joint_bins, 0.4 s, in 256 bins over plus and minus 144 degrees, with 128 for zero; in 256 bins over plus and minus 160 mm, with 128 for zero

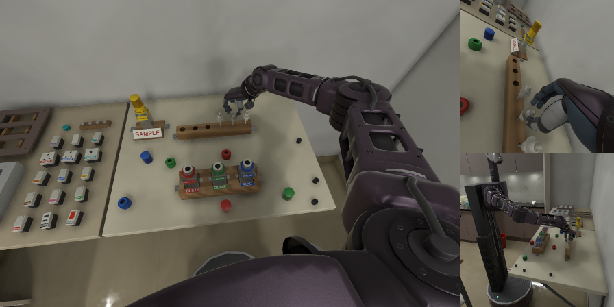R joints 70 42 -89 65 97 -38 -25, 609 -201 121, 0 0 -100, 77 64 0, 23, tips 13 21 104, 20 55 106, 5 57 105, -9 33 55, -18 33 50. Torso joints 772. Base. Head -19 58. Camera 117 -25 659, 51 -17 -84, -32 -95 0

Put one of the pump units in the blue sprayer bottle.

127 127 128 127 128 129 127 30 128 132 128 128 122 127 128 122 128 128 128 128 128 128 128 128 128 128 128 128 128
